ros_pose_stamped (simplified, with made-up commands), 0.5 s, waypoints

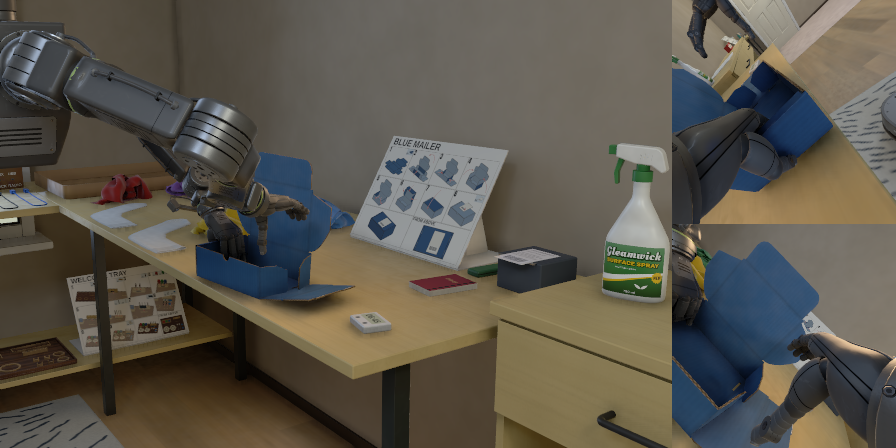R 512 -144 136, 38 17 -91, 83 36 42, 81, tips 13 -19 99, 18 97 99, 3 97 101, -10 97 98, -24 95 81. L 500 100 23, 0 0 -100, -15 99 0, 3, tips 14 -32 103, 20 -48 105, 4 -48 105, -10 -48 101, -23 -73 92. Base. Camera -226 -1433 478, 55 81 -21, 83 -56 0
right_pose: {position: {x: 0.5122, y: -0.1441, z: 0.1361}, orientation: {x: 0.536, y: 0.816, z: 0.181, w: 0.115}}
right_gripper: {position: 0.0806}
right_thumb: {thumb_x: 0.0130, thumb_y: -0.0187, thumb_z: 0.0989}
right_index: {index_x: 0.0179, index_y: 0.0971, index_z: 0.0991}
right_middle: {middle_x: 0.0032, middle_y: 0.0971, middle_z: 0.1011}
right_ring: {ring_x: -0.0101, ring_y: 0.0973, ring_z: 0.0979}
right_little: {little_x: -0.0240, little_y: 0.0945, little_z: 0.0807}
left_pose: {position: {x: 0.5002, y: 0.0996, z: 0.0230}, orientation: {x: -0.076, y: 0.997, z: -0.001, w: 0.001}}
left_gripper: {position: 0.0035}
left_thumb: {thumb_x: 0.0143, thumb_y: -0.0321, thumb_z: 0.1031}
left_index: {index_x: 0.0197, index_y: -0.0481, index_z: 0.1053}
left_middle: {middle_x: 0.0041, middle_y: -0.0482, middle_z: 0.1046}
left_ring: {ring_x: -0.0104, ring_y: -0.0483, ring_z: 0.1013}
left_little: {little_x: -0.0234, little_y: -0.0734, little_z: 0.0923}
base: {forward: 0.0000, left: 0.0000, turn_left: 0.000}

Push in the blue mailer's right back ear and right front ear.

right_pose: {position: {x: 0.5654, y: -0.1596, z: 0.0711}, orientation: {x: 0.549, y: 0.809, z: 0.197, w: 0.069}}
right_gripper: {position: 0.0647}
right_thumb: {thumb_x: 0.0129, thumb_y: -0.0004, thumb_z: 0.1048}
right_index: {index_x: 0.0179, index_y: 0.0774, index_z: 0.1058}
right_middle: {middle_x: 0.0033, middle_y: 0.0737, middle_z: 0.1060}
right_ring: {ring_x: -0.0101, ring_y: 0.0727, ring_z: 0.1019}
right_little: {little_x: -0.0231, little_y: 0.0789, little_z: 0.0904}
left_pose: {position: {x: 0.5010, y: 0.0991, z: 0.0220}, orientation: {x: -0.076, y: 0.997, z: -0.001, w: 0.001}}
left_gripper: {position: 0.0000}
left_thumb: {thumb_x: 0.0143, thumb_y: -0.0571, thumb_z: 0.0911}
left_index: {index_x: 0.0164, index_y: -0.0307, index_z: 0.0968}
left_middle: {middle_x: 0.0042, middle_y: -0.0394, middle_z: 0.1005}
left_ring: {ring_x: -0.0094, ring_y: -0.0442, ring_z: 0.1003}
left_little: {little_x: -0.0231, little_y: -0.0735, little_z: 0.0925}
base: {forward: 0.0001, left: -0.0001, turn_left: 0.000}
